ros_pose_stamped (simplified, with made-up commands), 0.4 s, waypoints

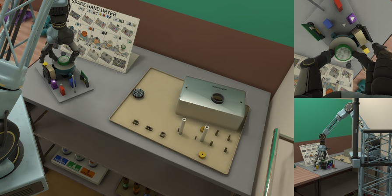R 388 532 957, -1 2 -100, -86 50 2, 52, tips 0 -37 176, 30 95 176, 0 38 178, -30 95 176. Base. Camera 196 -561 1823, 37 59 -72, 89 -44 9
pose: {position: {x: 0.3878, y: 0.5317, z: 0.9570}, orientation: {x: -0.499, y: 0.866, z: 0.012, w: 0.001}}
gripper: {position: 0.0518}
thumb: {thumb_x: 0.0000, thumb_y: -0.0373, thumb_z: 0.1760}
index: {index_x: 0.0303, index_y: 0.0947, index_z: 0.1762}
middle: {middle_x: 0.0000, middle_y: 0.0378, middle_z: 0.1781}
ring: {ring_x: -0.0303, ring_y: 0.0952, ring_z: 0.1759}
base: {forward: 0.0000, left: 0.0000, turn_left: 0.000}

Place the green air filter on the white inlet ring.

pose: {position: {x: 0.3878, y: 0.5316, z: 0.9570}, orientation: {x: -0.499, y: 0.866, z: 0.006, w: 0.003}}
gripper: {position: 0.0608}
thumb: {thumb_x: 0.0000, thumb_y: -0.0437, thumb_z: 0.1761}
index: {index_x: 0.0303, index_y: 0.0953, index_z: 0.1755}
middle: {middle_x: 0.0000, middle_y: 0.0435, middle_z: 0.1783}
ring: {ring_x: -0.0303, ring_y: 0.0956, ring_z: 0.1756}
base: {forward: 0.0002, left: 0.0000, turn_left: -0.001}
